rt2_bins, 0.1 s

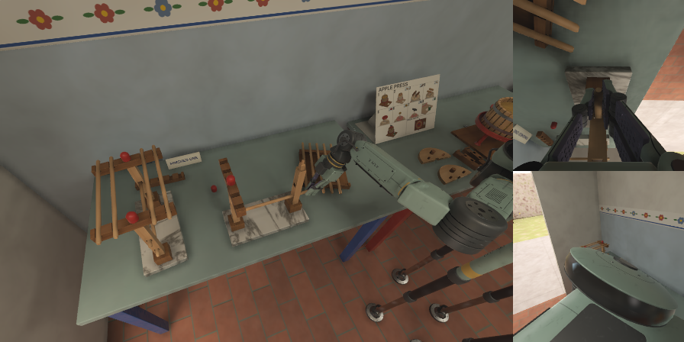R 650 336 854, 16 39 -90, -93 37 0, 11. Base. Camera 396 844 1590, 48 -43 -76, -66 -75 0

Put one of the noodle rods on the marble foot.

0 128 130 128 128 128 128 255 128 128 128
